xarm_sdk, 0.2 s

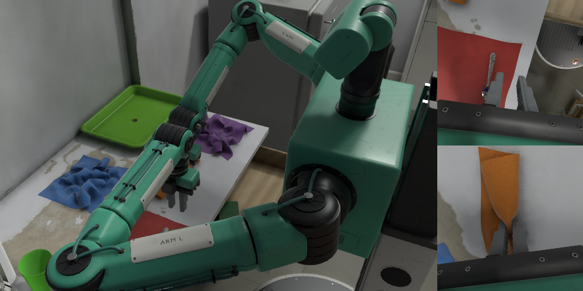R 533 -95 771, 13 0 -99, -99 1 -13, 8. L 422 116 872, 0 0 -100, -100 0 0, 22. Base. Camera 14 796 1692, 31 -72 -62, -91 -40 1
right.set_servo_cartesian([533.1, -95.0, 771.0, -172.3, -0.2, -90.7])
right.set_gripper_position(65)
left.set_servo_cartesian([422.2, 116.0, 871.9, -180.0, 0.2, -90.2])
left.set_gripper_position(172)
base.move(0.0, 0.0, 0.0)

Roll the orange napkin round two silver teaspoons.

right.set_servo_cartesian([533.5, -94.8, 769.7, -175.4, -0.2, -90.6])
right.set_gripper_position(61)
left.set_servo_cartesian([422.3, 115.9, 871.8, -180.0, 0.2, -90.2])
base.move(0.2, 0.0, 0.0)
